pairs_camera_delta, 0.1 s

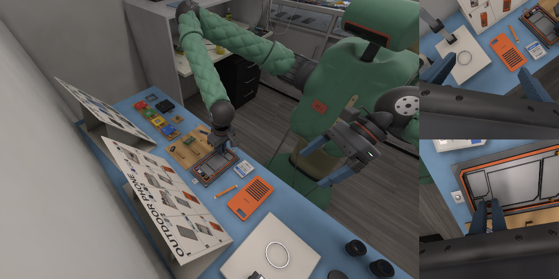R 50 48 795, 4 66 75, -74 53 -42, 10. L 266 69 479, -62 64 45, 7 -53 85, 110. Base. Camera 1483, -4 -66 -75

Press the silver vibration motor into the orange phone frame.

R: position x=+0 y=+1 z=+1 grip=-2 | L: position x=+0 y=+0 z=+0 rotation rx=+0.0 ry=+0.0 rz=+0.0 | base forward=+0 left=+0 turn_left=+0.0
